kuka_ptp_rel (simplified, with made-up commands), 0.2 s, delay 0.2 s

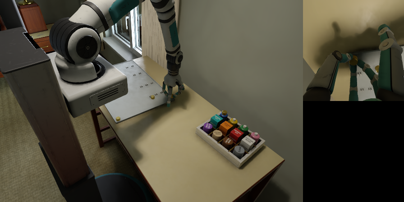R joints -8 63 97 0 19 -100, 563 74 53, 0 0 -100, -32 95 0, 18, tips 0 -16 146, 93 -31 143, 10 14 146, -10 14 146, -92 -30 144. Torso joints 899. Base. Camera -123 -594 799, 48 60 -64, 78 -62 0

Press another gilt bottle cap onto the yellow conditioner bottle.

PTP_REL {A1 5.68, A2 -1.07, A3 -1.31, A4 0.54, A5 2.38, A6 -2.07}
GRIP(3.3)
